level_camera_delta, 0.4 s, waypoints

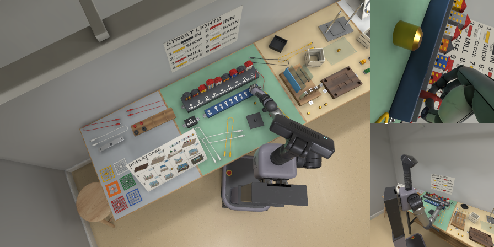R 306 1646 704, 13 50 86, -93 -24 28, 0, tips 12 29 90, 16 46 91, 5 38 53, -8 37 47. Base. Camera 1687, -9 96 27, 100 9 0

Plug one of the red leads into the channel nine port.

R500498500500500500499t505520486i504481486m500500499r500500499 B500500500
